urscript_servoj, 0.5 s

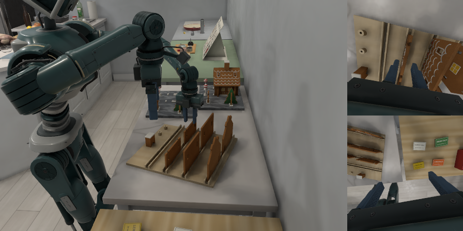R joints 122 69 -100 104 -74 107 -144, 401 -359 385, 0 0 -100, 0 -100 0, 110. L joints 88 15 -110 74 -86 70 122, 521 62 111, 1 0 -100, 90 -44 1, 30. Torso joints 481. Base. Camera 455 -1082 722, 0 89 -46, 100 -2 -4
servoj([2.1355, 1.2108, -1.7460, 1.8191, -1.2879, 1.8642, -2.5092]) # right
rq_move(0) # right
servoj([1.5371, 0.2630, -1.9126, 1.2833, -1.5049, 1.2219, 2.1253]) # left
rq_move(184) # left
set_torso([0.481])
set_base([0.000, 0.000, 0.0000])

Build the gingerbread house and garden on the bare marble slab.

servoj([2.1349, 1.2104, -1.7462, 1.8180, -1.2878, 1.8637, -2.5098]) # right
servoj([1.5069, 0.2526, -1.9229, 1.2580, -1.5179, 1.2002, 2.1230]) # left
set_base([0.000, 0.000, -0.0001])
